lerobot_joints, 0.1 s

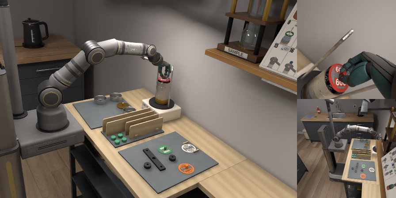R joints 14 40 20 62 -19 34 8, 695 -8 1086, 15 -1 -99, 99 -1 15, 4, tips 13 29 104, 20 45 105, 5 45 105. Torso joints 579. Base. Camera -255 -1155 1663, 54 72 -44, 82 -56 8
{"j1.pos": 13.7, "j2.pos": 40.1, "j3.pos": 19.9, "j4.pos": 62.4, "j5.pos": -19.2, "j6.pos": 33.9, "j7.pos": 8.3, "grip.pos": 5, "thumb_x.pos": 13.3, "thumb_y.pos": 29.2, "thumb_z.pos": 103.8, "index_x.pos": 20.1, "index_y.pos": 45.3, "index_z.pos": 104.8, "middle_x.pos": 4.6, "middle_y.pos": 45.5, "middle_z.pos": 105.0, "t1.pos": 579.4, "forward.pos": 0.0, "left.pos": 0.0, "turn_left.pos": 0.0}

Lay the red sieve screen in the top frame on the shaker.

{"j1.pos": 14.0, "j2.pos": 39.8, "j3.pos": 20.0, "j4.pos": 63.2, "j5.pos": -19.1, "j6.pos": 33.3, "j7.pos": 8.2, "grip.pos": 0, "thumb_x.pos": 14.1, "thumb_y.pos": 38.3, "thumb_z.pos": 100.3, "index_x.pos": 19.0, "index_y.pos": 40.7, "index_z.pos": 103.1, "middle_x.pos": 4.5, "middle_y.pos": 41.5, "middle_z.pos": 103.3, "t1.pos": 579.4, "forward.pos": 0.1, "left.pos": 0.0, "turn_left.pos": 0.0}
